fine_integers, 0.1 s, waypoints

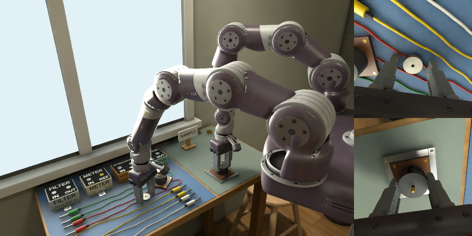R 361 -124 40, 1 0 -100, 39 92 0, 48. L 533 153 15, -1 0 -100, 0 100 0, 53. Camera -6 712 675, 52 -74 -42, -83 -56 -3
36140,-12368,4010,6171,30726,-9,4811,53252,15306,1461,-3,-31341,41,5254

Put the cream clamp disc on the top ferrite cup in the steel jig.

36166,-12346,3731,6195,30708,4,3664,53195,15370,1485,-1,-31406,-16,5254
